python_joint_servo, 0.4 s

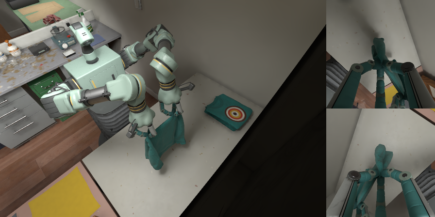R joints 124 11 -101 60 -107 119 8, 588 -70 311, 18 0 -98, -98 -1 -18, 2, tips 0 -10 143, 7 5 142, -7 5 143. L joints 130 9 -115 59 -90 109 9, 587 70 312, 17 0 -99, 99 0 17, 0, tips 0 12 144, 4 -4 141, -6 -4 142. Torso joints 243. Base. Camera 896 -237 901, -48 39 -78, 69 72 -6
right.servo_j([2.165, 0.189, -1.762, 1.042, -1.869, 2.068, 0.132])
right.gripper.move(0.002)
right.move_thumb(0.000, -0.010, 0.143)
right.move_index(0.007, 0.005, 0.142)
right.move_middle(-0.007, 0.005, 0.143)
left.servo_j([2.268, 0.151, -2.004, 1.030, -1.577, 1.909, 0.153])
left.gripper.move(0.000)
left.move_thumb(0.000, 0.012, 0.144)
left.move_index(0.004, -0.004, 0.141)
left.move_middle(-0.006, -0.004, 0.142)
torso.move(0.243)
base.move(0.000, 0.000, 0.000)

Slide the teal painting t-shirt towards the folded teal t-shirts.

right.servo_j([2.165, 0.191, -1.763, 1.045, -1.869, 2.068, 0.132])
right.gripper.move(0.022)
right.move_thumb(0.000, 0.013, 0.128)
right.move_index(-0.020, -0.011, 0.118)
right.move_middle(0.020, -0.011, 0.119)
left.gripper.move(0.024)
left.move_thumb(0.000, -0.012, 0.128)
left.move_index(-0.021, 0.012, 0.118)
left.move_middle(0.021, 0.012, 0.117)
